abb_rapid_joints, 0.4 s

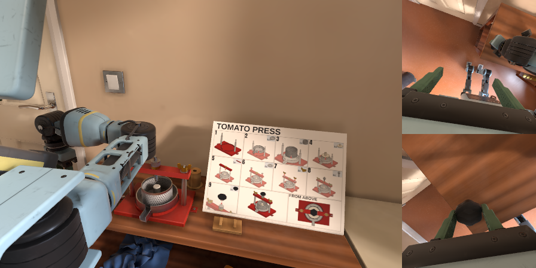R joints 126 5 -87 92 -89 93 -69, 467 50 49, 0 0 -100, -41 -91 0, 54. L joints 164 40 -79 102 131 -115 75, 388 191 350, 0 0 -100, 0 -100 0, 110. Torso joints 276. Base. Camera -105 -489 484, 93 10 -36, 12 -99 4
T_ROB_R: MoveAbsJ [126.5,5.4,-87.2,92.2,-88.6,93.1,-69.0], vmax, fine, tool0;
T_ROB_R: g_MoveTo 54.3;
T_ROB_L: MoveAbsJ [164.4,40.2,-79.4,102.1,130.6,-115.4,74.6], vmax, fine, tool0;
T_ROB_L: g_MoveTo 110.0;
Set_torso [276.2];
Set_base [0.0,0.0,0.0];

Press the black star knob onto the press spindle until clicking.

T_ROB_R: MoveAbsJ [133.2,12.1,-80.8,96.6,-81.0,99.8,-76.4], vmax, fine, tool0;
T_ROB_R: g_MoveTo 44.5;
T_ROB_L: MoveAbsJ [164.2,40.2,-79.5,102.2,130.5,-115.3,74.6], vmax, fine, tool0;
Set_torso [277.2];
